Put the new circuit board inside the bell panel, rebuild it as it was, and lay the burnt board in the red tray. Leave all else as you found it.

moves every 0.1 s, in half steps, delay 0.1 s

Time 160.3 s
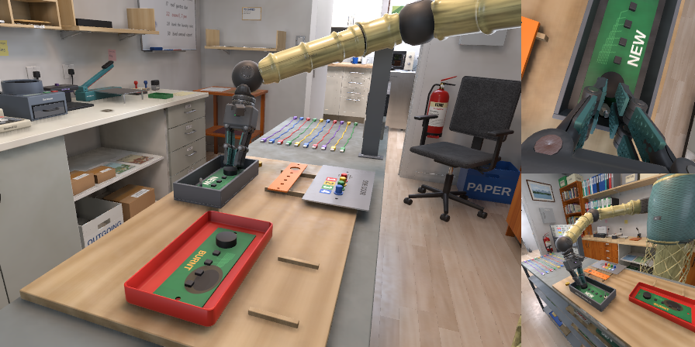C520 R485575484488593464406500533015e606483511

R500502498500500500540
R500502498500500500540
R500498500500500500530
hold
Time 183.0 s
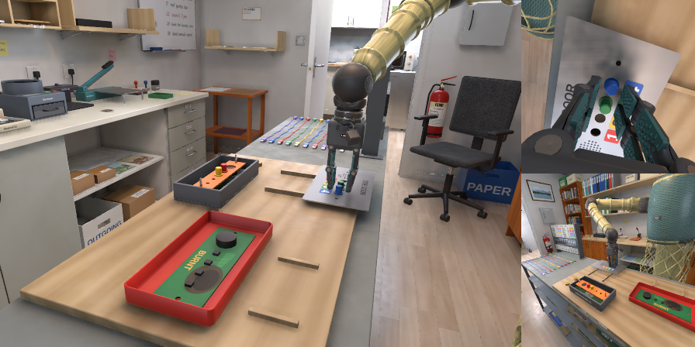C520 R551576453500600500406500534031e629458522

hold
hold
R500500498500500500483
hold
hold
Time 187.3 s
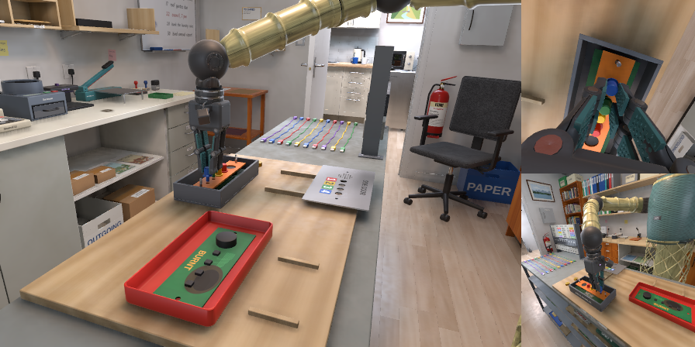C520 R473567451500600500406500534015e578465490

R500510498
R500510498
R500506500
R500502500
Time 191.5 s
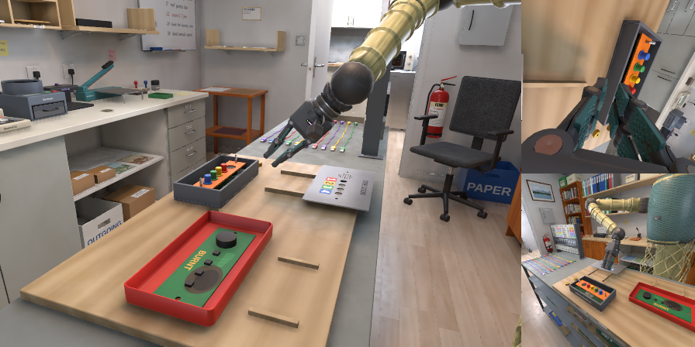C520 R514560452435572522432431525015e619460518

R587508516516500542500
R585506518516500542500e605590525
R587508518516500542500
R590510515516502540500
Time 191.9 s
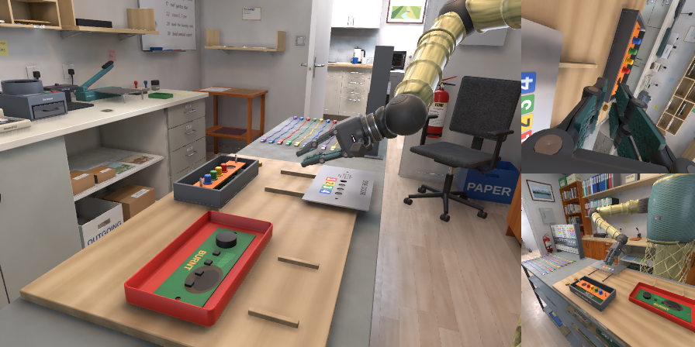C520 R533561456416546529457411516015e640477526

R593510509514502540500
R594514500513500536500
R592518493512500528500
R586522484510502522500
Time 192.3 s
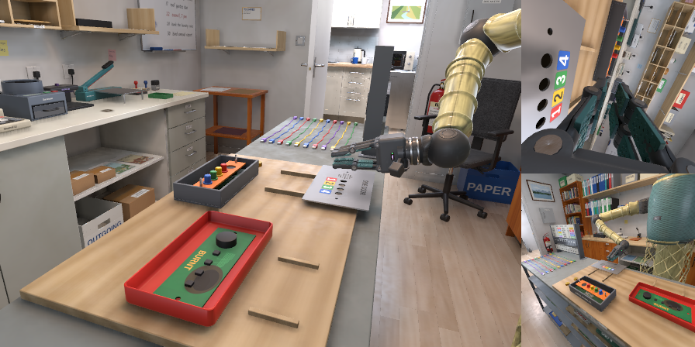C520 R553563456407519532482402508015e661492527

R579524479510502519500e545554489
R577524477507502515500
R575524478507500513500
R559520481506500511500
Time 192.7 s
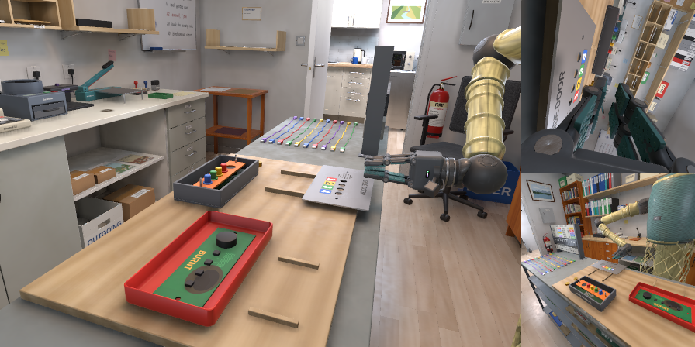C520 R571566451406506533495400503015e672502525

R540516486
R519510494503502504500
R506504499
hold
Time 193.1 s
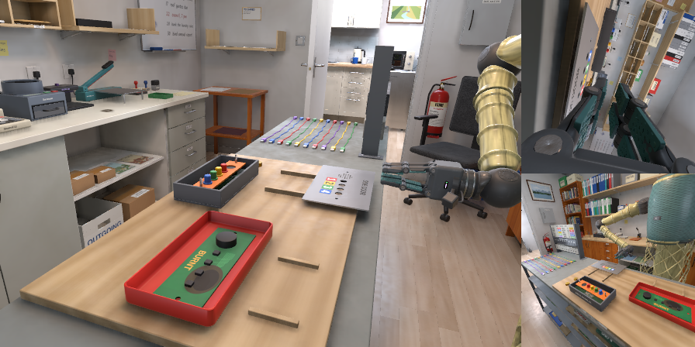C520 R578569449406500533500400501015e675507524

hold
hold
R500516500
R500536500
R500552498
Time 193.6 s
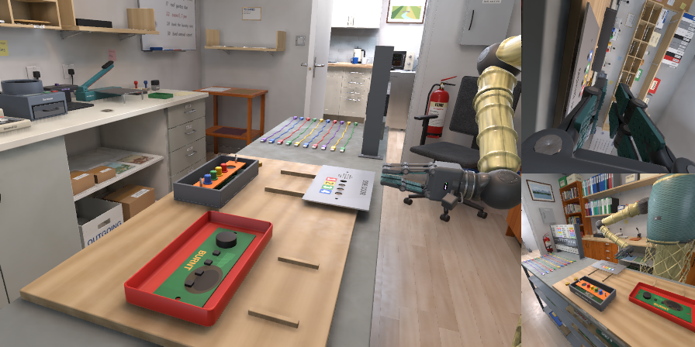C520 R578570449406500533500400501015e675508523

R496558499e486532490
R487546505
R475526509
R471510508
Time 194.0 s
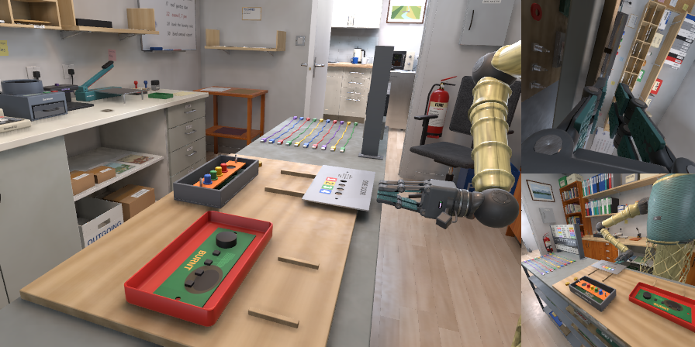C520 R577581449406500533500400501015e671514521

R473502507
R485500505
hold
hold
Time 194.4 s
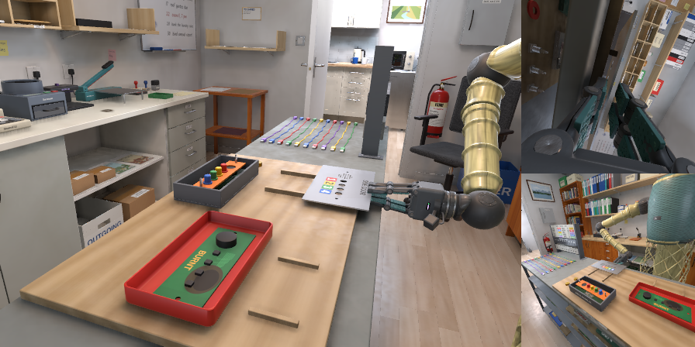C520 R572583451406500533500400501015e668514521

hold
R500498500502500500485
hold
hold
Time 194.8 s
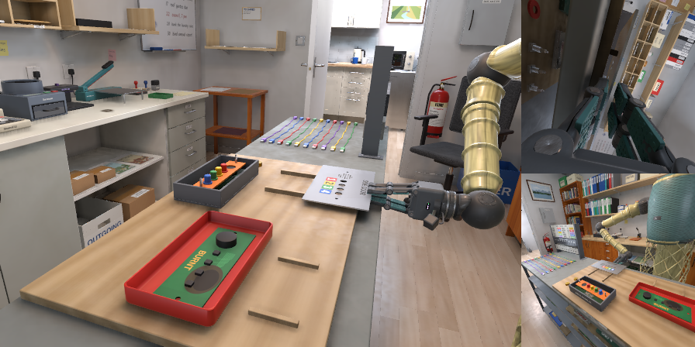C520 R572583451406500533500400500004e668514521

R500500498
hold
hold
hold
R500480500
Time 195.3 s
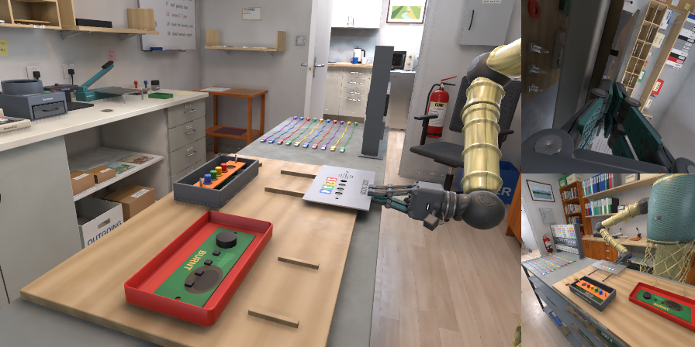C520 R572583451406500534500400500003e668514521

R496462499
R481444497
R463440497
R435454498
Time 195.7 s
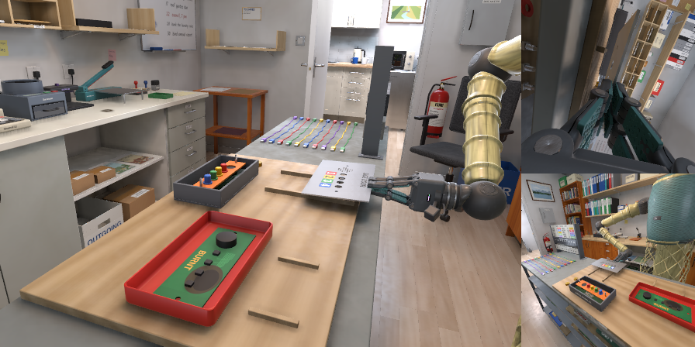C520 R571576451406502533499400501003e668510523

R410474497e438500496
R397484495e427506492
R397488493
R399488493
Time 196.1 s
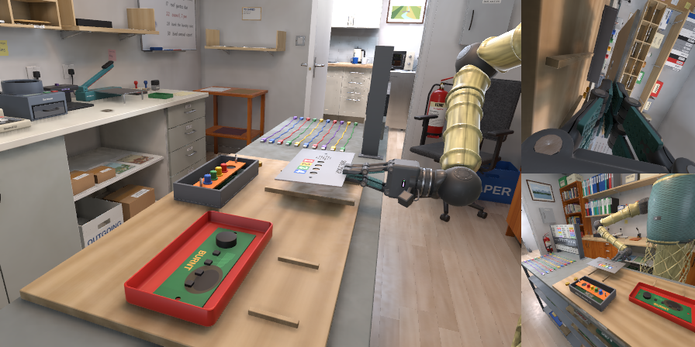C520 R553569450406501534499400501003e656508522

R399488495
R402490496
R404492496
R406494498e439502481
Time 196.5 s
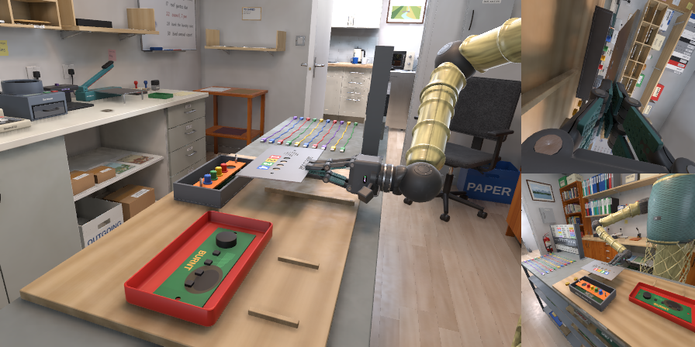C520 R531567449406501533499400501003e640508520

R410496497e443504480
R412498498e443504478
R414500500
R417500502
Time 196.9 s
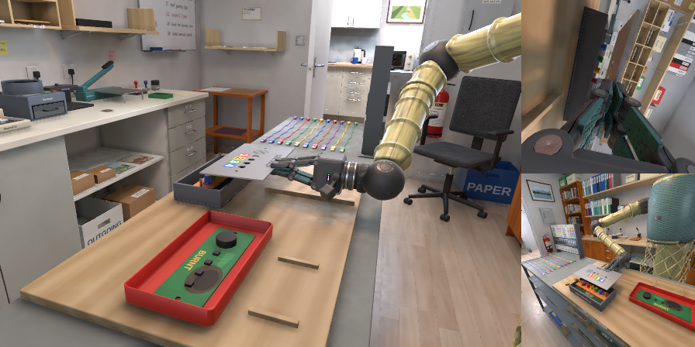C520 R511567449406501533499400501003e627508515

R423502500
R443510501
R467518500
R488514500
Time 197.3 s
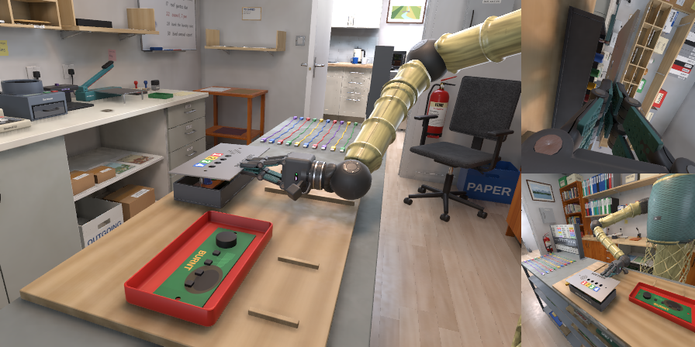C520 R495568449406501533499400500003e616508511

hold
R500500498
hold
hold
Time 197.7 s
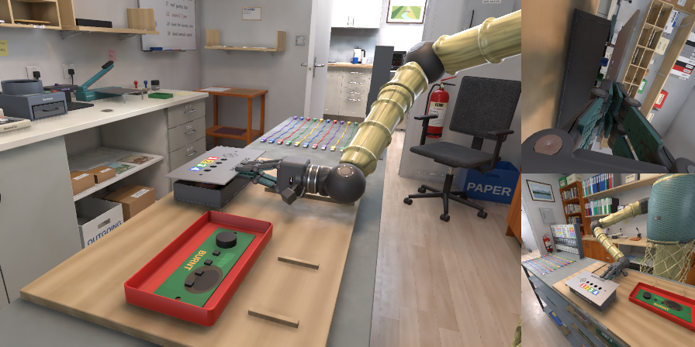C520 R494570449406501533499400500003e615509510

hold
R502500500503500504500
R502502500
R500504500
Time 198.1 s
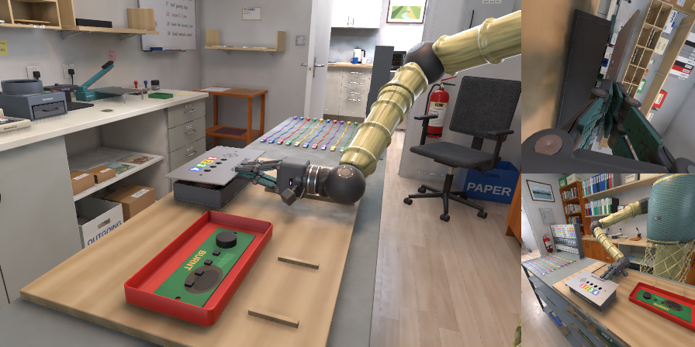C520 R494570449406500533500400500003e615509510

R500504500
R500506500
R500508500
R500508498
